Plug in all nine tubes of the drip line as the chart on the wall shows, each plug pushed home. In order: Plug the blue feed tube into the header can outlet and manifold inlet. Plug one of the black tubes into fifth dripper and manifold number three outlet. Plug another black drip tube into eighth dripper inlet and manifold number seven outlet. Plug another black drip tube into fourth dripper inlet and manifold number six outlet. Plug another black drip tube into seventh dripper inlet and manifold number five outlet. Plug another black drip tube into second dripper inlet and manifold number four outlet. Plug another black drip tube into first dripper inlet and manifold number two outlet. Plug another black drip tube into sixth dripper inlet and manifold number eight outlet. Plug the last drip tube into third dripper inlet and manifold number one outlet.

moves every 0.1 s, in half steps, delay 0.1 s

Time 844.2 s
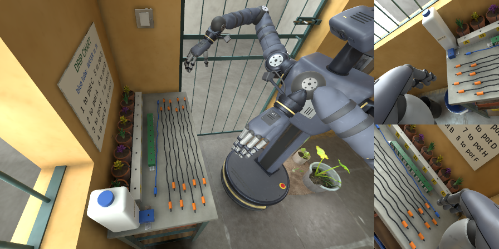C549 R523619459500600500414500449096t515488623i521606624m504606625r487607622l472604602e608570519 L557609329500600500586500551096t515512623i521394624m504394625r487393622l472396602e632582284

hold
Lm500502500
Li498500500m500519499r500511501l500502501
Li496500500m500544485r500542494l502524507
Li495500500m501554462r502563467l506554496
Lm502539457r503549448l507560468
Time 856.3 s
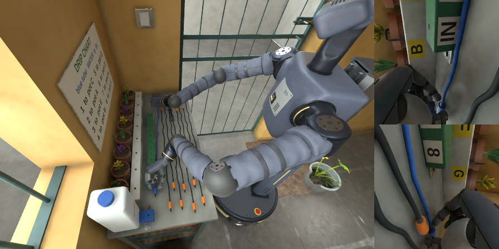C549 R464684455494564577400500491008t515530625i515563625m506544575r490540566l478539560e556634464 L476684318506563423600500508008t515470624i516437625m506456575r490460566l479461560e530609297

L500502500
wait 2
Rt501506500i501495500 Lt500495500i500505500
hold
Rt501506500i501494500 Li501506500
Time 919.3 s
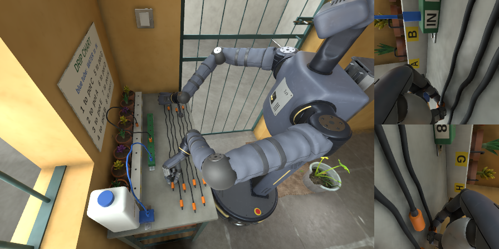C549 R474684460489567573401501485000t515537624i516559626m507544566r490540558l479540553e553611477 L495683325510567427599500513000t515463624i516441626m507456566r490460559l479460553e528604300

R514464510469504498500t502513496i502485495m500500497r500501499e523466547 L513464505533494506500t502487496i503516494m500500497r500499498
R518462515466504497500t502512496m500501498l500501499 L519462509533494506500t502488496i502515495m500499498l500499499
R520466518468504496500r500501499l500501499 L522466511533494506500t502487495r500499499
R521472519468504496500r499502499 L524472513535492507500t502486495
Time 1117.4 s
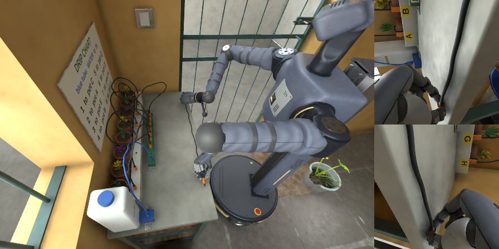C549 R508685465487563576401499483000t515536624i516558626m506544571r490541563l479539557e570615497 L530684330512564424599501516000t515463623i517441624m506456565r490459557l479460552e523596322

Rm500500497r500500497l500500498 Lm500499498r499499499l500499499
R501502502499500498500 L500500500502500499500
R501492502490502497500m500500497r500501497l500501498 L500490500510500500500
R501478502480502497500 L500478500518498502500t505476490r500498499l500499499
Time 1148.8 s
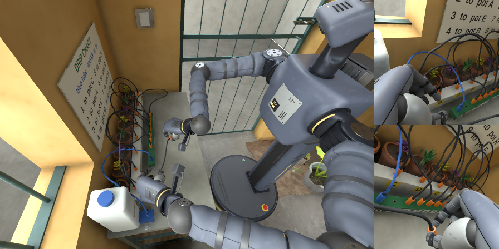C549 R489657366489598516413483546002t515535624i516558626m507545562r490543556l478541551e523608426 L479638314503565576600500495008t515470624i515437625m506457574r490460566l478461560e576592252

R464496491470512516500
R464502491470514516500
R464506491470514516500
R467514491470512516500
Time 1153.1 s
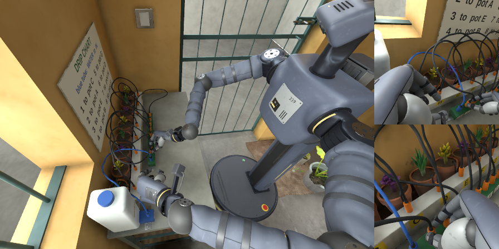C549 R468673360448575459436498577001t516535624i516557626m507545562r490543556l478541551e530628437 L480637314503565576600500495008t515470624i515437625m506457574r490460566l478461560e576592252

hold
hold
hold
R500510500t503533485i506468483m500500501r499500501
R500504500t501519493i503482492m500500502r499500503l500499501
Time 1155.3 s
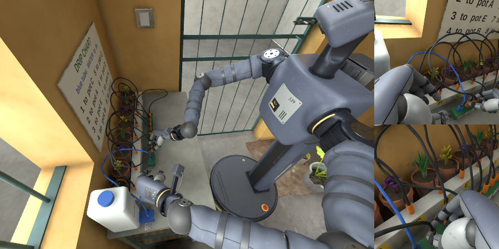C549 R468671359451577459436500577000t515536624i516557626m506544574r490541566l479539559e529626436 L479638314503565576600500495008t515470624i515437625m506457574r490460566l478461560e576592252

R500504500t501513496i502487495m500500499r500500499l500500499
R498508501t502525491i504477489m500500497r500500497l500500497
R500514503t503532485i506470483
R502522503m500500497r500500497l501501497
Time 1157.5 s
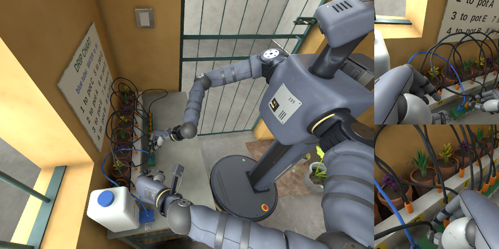C549 R467672360451577459436500577000t515538624i518555626m506545562r490543555l478542550e529627436 L479638314503565576600500495008t515470624i515437625m506457574r490460566l478461560e576592252

hold
R503492500
hold
hold
R502496499i501486495m500500501r500500501 Lt500503500i500497500
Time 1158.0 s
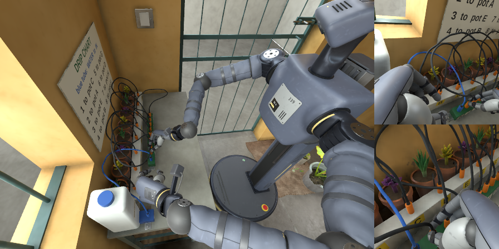C549 R467671360451577459436500577000t513538624i518554626m506545562r490543555l478542550e529627436 L479638314504565576600500495008t515470624i515437625m506457574r490460566l478461560e576592252

R502498499t503506497i500493497m500499504r500498502l500499501
Rt502495499i498505499m500499508r500498506l501498505
Rt502490501i498512500m500500508r500498508l501498506
R503498500t502489501i498512500r500499507 Le500512497
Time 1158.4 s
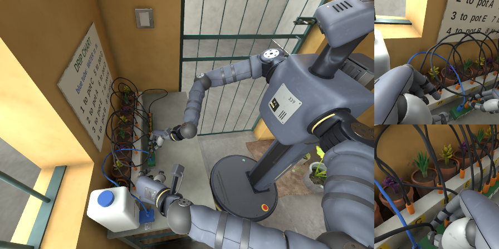C549 R467671359451577459436500577000t514536623i517557625m506544568r490541560l478540554e529627436 L479638314503565576600500495012t515472624i515434625m506457574r490460566l478461560e576592252

Rm500500502r500500504e500502500 L501500502e505528497
Rt500497500i499504500m500500502r500500502l500500502 Le508538497
Ri499503500 Le506536498
Rl500500502 Le503536500
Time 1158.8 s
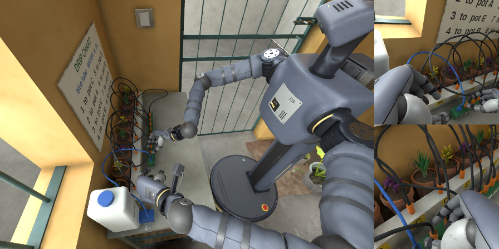C549 R468671359451577459436500577013t515527624i515567625m506544573r490540565l479540558e529626436 L479638314504565576600500495012t515473624i515434625m506457574r490460566l478461560e577597251

Rm500499501 Le506538501
R498500501i499500500 Le507540503
Rm500499501l500499501 Le503540505
Le505540507
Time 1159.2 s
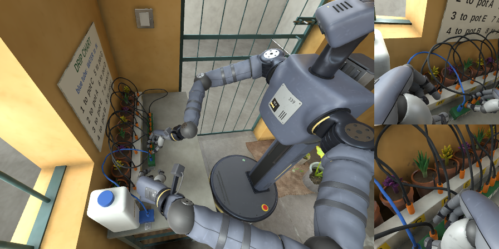C549 R467671359451577459436500577014t515527624i515568625m506544574r490540566l478540559e529627436 L479638314503565576600500496012t515473624i515434625m506457574r490460566l478461560e578606252

Le501540509
R506490505i500499500 L507500503497498500500e508532504
R515474514l501500500 L520500503494494499500e519512492
R526452523 L536498509494490499500
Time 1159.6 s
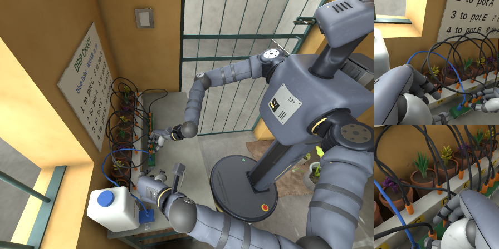C549 R468669360451577459436500577013t515527624i515567625m506543574r490540566l478539560e529627436 L480638315503566575600500497012t515473624i515434625m506457574r490460566l478461560e579614253

R537432532e495474545 L551496520492488499500
R543422540500496500500e495466552 L557494528490486497500
R545426547503488498500e500464566 L556496531490486497500
R547434553505480497500e508464577 L553498534490486497500
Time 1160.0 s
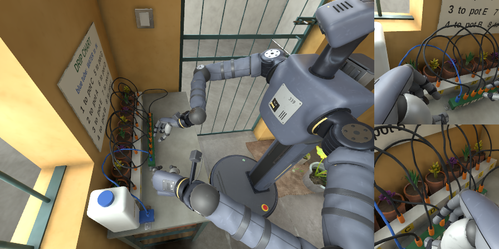C549 R477655368452577458434500575013t515527624i515567625m507543574r490540566l479539560e528621446 L491637319496571570600498507012t515473624i515434625m506457574r490460566l478461560e586610248

R549440559505476497500e517462586 L550496536489486498500
R552450566507474495500 L551496537489486498500
R554458572507474495500 L552496539490486497500
R553470575507474495500 L549496539490486497500
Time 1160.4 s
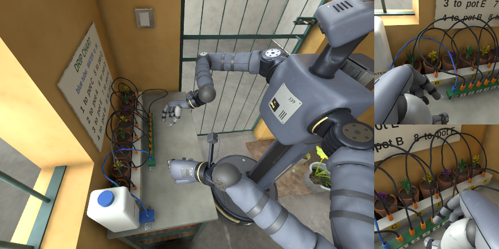C549 R488643381462580454422498562013t515527624i515567625m506543574r490540566l479539560e532613464 L502637326490576564598498517012t515473624i515434625m506457574r490460566l478461560e590607245

R550476577505472497500 L548496537490486497500
R551482579505472497500e579464608 L549496539490486497500
R552484581507474495500e589456601 L549496539490486497500
R550486577507474495500 L548498537490486497500
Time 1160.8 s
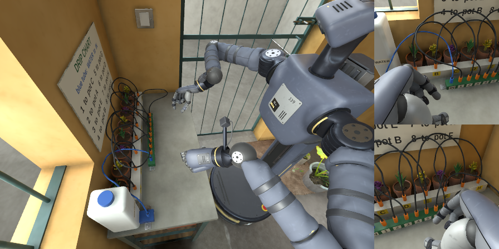C549 R500638398474583451411498545013t515527624i515567625m507543574r490540566l479539560e545607487 L513636334485581557596498528012t515473624i515434625m506457574r490460566l478461560e588608246

R546488573507474495500 L546498534489486498500
R539490563507472495500 L540498528489486498500
R530492550507472495500 L533500523490486497500
R521496537505476497500 L523502515490488497500
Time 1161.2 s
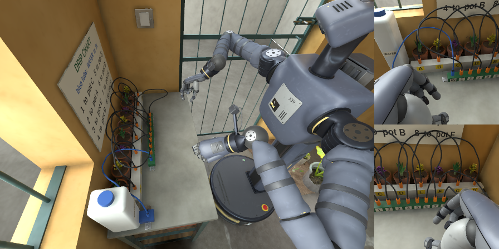C549 R510635413486586451403499526013t515527624i515567625m507543574r490540566l479539560e568599504 L522636341480585548592500539012t515473624i515434625m506457574r490460566l478461560e581609251

R513500522503482498500 L514500510493492497500
R506500513502490499500 L506500505496494498500
R502500503502496499500 L501500502
R500500500 L500500500
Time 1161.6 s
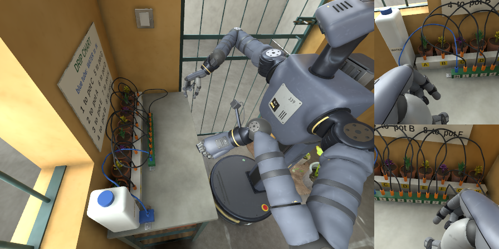C549 R513635417493587452401500514013t515527624i515567625m507543574r490540566l479539560e579595509 L525636343478588543589500545012t515473624i515434625m506457574r490460566l478461560e574609255

hold
hold
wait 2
R500504500
hold
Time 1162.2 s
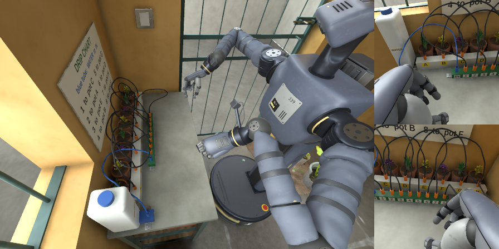C549 R513635417493588452401500514013t515527624i515567625m507543574r490540566l479539560e578595509 L525636343478588543589500545012t515473624i515434625m506457574r490460566l478461560e574609255

R498502501
hold
R500500500
hold
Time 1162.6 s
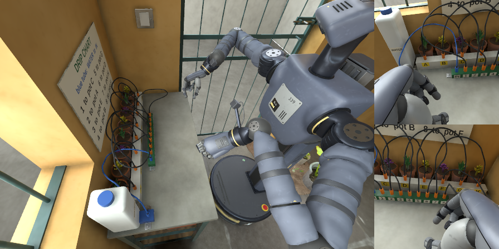C549 R513636418493588453401500514013t515527624i515567625m506543574r490540566l479539560e578595509 L525636343479588543589500545012t515473624i515434625m506457574r490460566l478461560e574609255

hold
hold
hold
hold
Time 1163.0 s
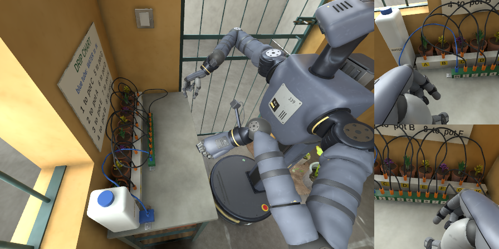C549 R513636417493588453401500514013t515527624i515567625m507543574r490540566l479539560e578595509 L525636343479588543589500545012t515473624i515434625m506457574r490460566l478461560e574609255

hold
hold
hold
hold
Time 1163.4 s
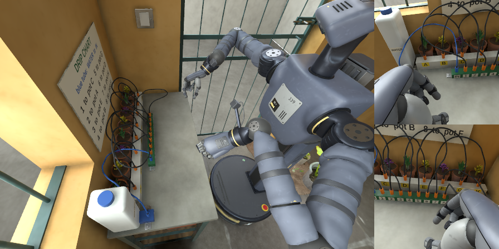C549 R513636417493588452401500514013t515527624i515567625m507543574r490540566l479539560e578595509 L525636343479588543589500545012t515473624i515434625m506457574r490460566l478461560e574609255

done
